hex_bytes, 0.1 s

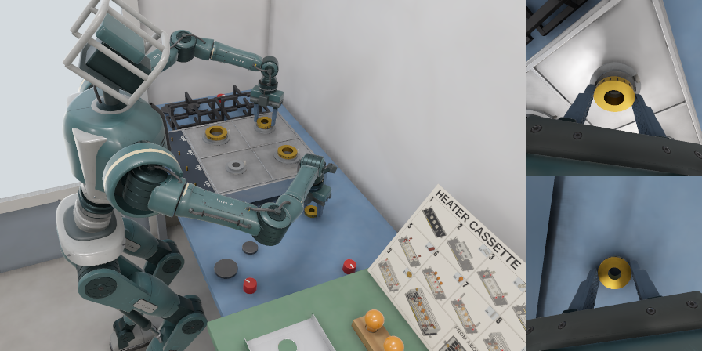R 217 1043 1144, 12 98 16, 80 0 -59, 47. L 58 941 1504, -2 100 -7, 94 0 -35, 56. Base. Camera 1066, 3 62 78, 100 -6 0

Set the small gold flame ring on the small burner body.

800800800800800800AD180B7FA8117FE7927FD94F800800800
